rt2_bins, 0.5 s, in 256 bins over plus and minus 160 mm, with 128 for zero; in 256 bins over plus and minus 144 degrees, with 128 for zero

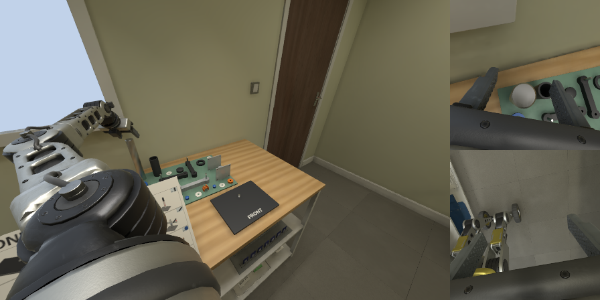R 307 -349 1139, 0 0 -100, 0 -100 0, 110. L 91 893 1052, 31 56 -77, 87 -49 0, 71. Base. Head 55 30. Camera 92 74 1357, 50 71 -50, 82 -57 0

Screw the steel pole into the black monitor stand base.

0 128 128 128 128 128 128 0 130 128 88 128 128 128 90 128 128 128 128 128
